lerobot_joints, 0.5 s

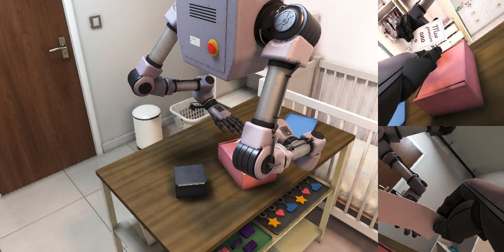R joints -33 8 114 106 -80 -101, 181 -29 1000, 11 86 -50, 7 50 87, 0, tips 16 43 123, 21 54 125, 5 53 124, -12 43 56, -28 40 51. L joints -40 16 121 69 -74 -88, 145 156 896, 1 -32 -95, -10 94 -32, 29, tips 55 -104 74, 30 -143 97, 5 -153 102, -20 -145 98, -44 -122 85. Torso joints 629. Base. Camera -632 -725 1656, 48 71 -52, 82 -57 -3
{"right_j1.pos": -33.3, "right_j2.pos": 8.5, "right_j3.pos": 113.8, "right_j4.pos": 106.0, "right_j5.pos": -80.5, "right_j6.pos": -101.1, "right_grip.pos": 0, "right_thumb_x.pos": 15.7, "right_thumb_y.pos": 43.0, "right_thumb_z.pos": 123.0, "right_index_x.pos": 21.1, "right_index_y.pos": 54.4, "right_index_z.pos": 124.9, "right_middle_x.pos": 5.0, "right_middle_y.pos": 53.3, "right_middle_z.pos": 124.0, "right_ring_x.pos": -11.8, "right_ring_y.pos": 43.0, "right_ring_z.pos": 56.0, "right_little_x.pos": -27.7, "right_little_y.pos": 39.9, "right_little_z.pos": 51.2, "left_j1.pos": -39.6, "left_j2.pos": 16.4, "left_j3.pos": 121.5, "left_j4.pos": 69.2, "left_j5.pos": -73.9, "left_j6.pos": -88.4, "left_grip.pos": 31, "left_thumb_x.pos": 55.1, "left_thumb_y.pos": -103.8, "left_thumb_z.pos": 74.2, "left_index_x.pos": 30.3, "left_index_y.pos": -142.9, "left_index_z.pos": 97.3, "left_middle_x.pos": 5.0, "left_middle_y.pos": -153.4, "left_middle_z.pos": 101.7, "left_ring_x.pos": -20.1, "left_ring_y.pos": -144.8, "left_ring_z.pos": 97.5, "left_little_x.pos": -44.3, "left_little_y.pos": -122.1, "left_little_z.pos": 85.1, "t1.pos": 628.8, "forward.pos": 0.0, "left.pos": 0.0, "turn_left.pos": 0.0}

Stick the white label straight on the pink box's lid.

{"right_j1.pos": -30.2, "right_j2.pos": 7.3, "right_j3.pos": 104.8, "right_j4.pos": 105.9, "right_j5.pos": -82.9, "right_j6.pos": -106.6, "right_grip.pos": 0, "right_thumb_x.pos": 16.4, "right_thumb_y.pos": 49.6, "right_thumb_z.pos": 120.7, "right_index_x.pos": 20.2, "right_index_y.pos": 48.8, "right_index_z.pos": 123.1, "right_middle_x.pos": 5.0, "right_middle_y.pos": 50.2, "right_middle_z.pos": 122.5, "right_ring_x.pos": -11.6, "right_ring_y.pos": 42.7, "right_ring_z.pos": 56.0, "right_little_x.pos": -27.3, "right_little_y.pos": 39.5, "right_little_z.pos": 51.3, "left_j1.pos": -39.6, "left_j2.pos": 16.4, "left_j3.pos": 121.5, "left_j4.pos": 69.2, "left_j5.pos": -73.9, "left_j6.pos": -88.4, "left_grip.pos": 31, "left_thumb_x.pos": 54.9, "left_thumb_y.pos": -103.9, "left_thumb_z.pos": 74.3, "left_index_x.pos": 30.4, "left_index_y.pos": -142.8, "left_index_z.pos": 97.4, "left_middle_x.pos": 5.0, "left_middle_y.pos": -153.4, "left_middle_z.pos": 101.7, "left_ring_x.pos": -19.7, "left_ring_y.pos": -144.2, "left_ring_z.pos": 97.7, "left_little_x.pos": -44.8, "left_little_y.pos": -121.9, "left_little_z.pos": 85.1, "t1.pos": 628.8, "forward.pos": 0.0, "left.pos": 0.0, "turn_left.pos": 0.0}
